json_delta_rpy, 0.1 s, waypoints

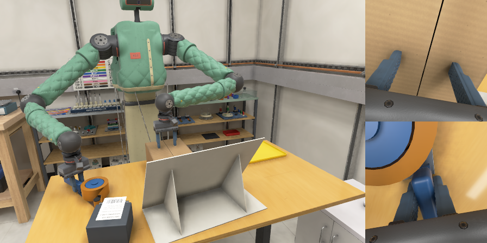R 766 -411 19, 0 0 -100, 58 -81 0, 22. L 703 0 127, 0 0 -100, 1 -100 0, 69. Base. Camera 1733 -239 570, -91 29 -30, 31 95 -3

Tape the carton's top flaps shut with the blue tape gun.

{"right": {"position": {"x": -2.4, "y": 3.5, "z": 6.9}, "rotation": {"roll": 1.6, "pitch": 0.1, "yaw": -5.5}, "grip": 0.00}, "left": {"position": {"x": -0.9, "y": -0.1, "z": -4.7}, "rotation": {"roll": -0.2, "pitch": 0.0, "yaw": -0.7}, "grip": 0.64}, "base": {"forward": -0.1, "left": 0.0, "turn_left": 0.0}}
